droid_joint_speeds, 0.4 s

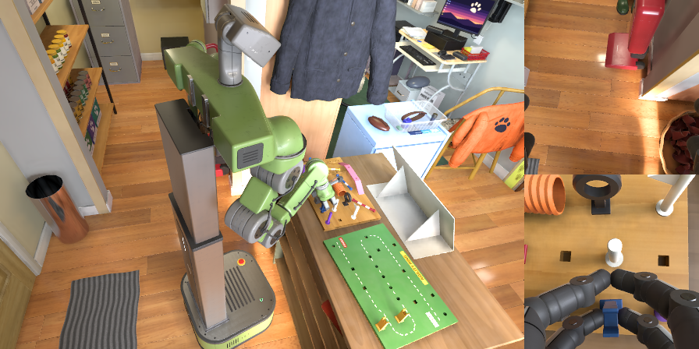R joints -22 -43 64 88 135 106 -95, 442 -106 79, 41 -6 -91, -14 -99 0, 0, tips 18 -7 146, 18 7 145, -18 11 147, -18 -13 147. L joints 84 -14 85 67 128 140 -147, 138 679 314, 8 49 -87, 99 -17 0, 126, tips 18 74 147, 18 -74 147, -18 -74 147, -18 74 147. Torso joints 745. Base. Camera -280 -704 1093, 38 61 -70, 88 -47 6

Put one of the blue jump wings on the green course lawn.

[0.15, -0.04, 0.47, -0.03, -0.45, 0.64, -0.18, 1.00, 0.000, 0.000, 0.000, 0.000, 0.000, 0.000, 0.000, 0.000, 0.000, 0.000, 0.000, 0.000, 0.00, 0.00, 0.00, 0.00, 0.00, 0.00, 0.00, 0.00, 0.000, 0.000, 0.000, 0.000, 0.000, 0.000, 0.000, 0.000, 0.000, 0.000, 0.000, 0.000, 0.000, 0.000, 0.000, 0.000]
